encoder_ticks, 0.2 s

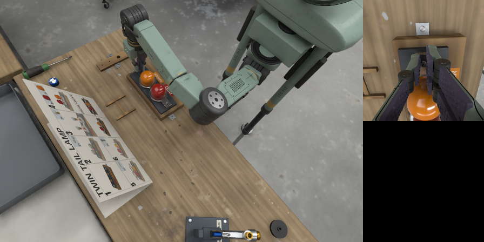R joints -8 105 75 101 72 101 2, 564 -339 933, 0 0 -100, -99 15 0, 8. Torso joints 577. Camera 917 151 1714, -37 -23 -90, -71 69 11
1956,3248,2905,3198,2865,3195,2071,8,577

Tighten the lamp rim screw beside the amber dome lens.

1953,3246,2902,3204,2862,3198,2420,0,577
